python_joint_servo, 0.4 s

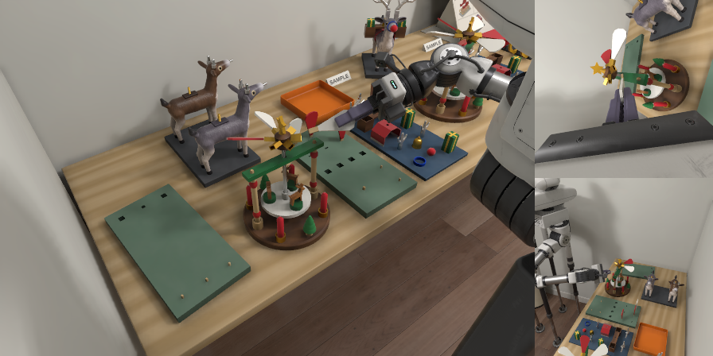R joints 90 73 -90 125 -49 59 -5, 614 31 230, 10 91 -39, 52 -39 -76, 3. Torso joints 672. Base. Camera 43 370 679, 71 -22 -67, -33 -94 -4
arm.servo_j([1.566, 1.269, -1.570, 2.182, -0.861, 1.025, -0.092])
arm.gripper.move(0.003)
torso.move(0.672)
base.move(0.000, 0.000, 0.000)

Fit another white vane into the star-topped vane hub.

arm.servo_j([1.757, 1.210, -1.673, 2.369, -0.873, 0.868, 0.019])
arm.gripper.move(0.000)
